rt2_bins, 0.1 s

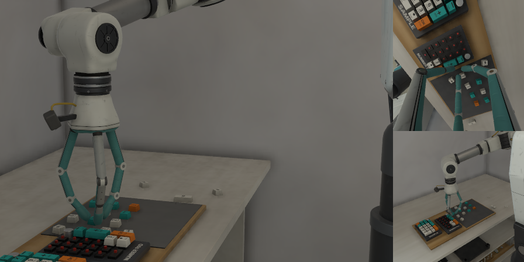R 498 -42 60, 0 0 -100, 52 -86 0, 18, tips 0 -17 199, 13 7 199, -13 7 199. Base. Camera 138 891 399, 20 -96 -20, -98 -20 1

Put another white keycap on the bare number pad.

0 142 112 127 128 128 128 217 128 128 128 128 128 128 128 128 128 128 128 128
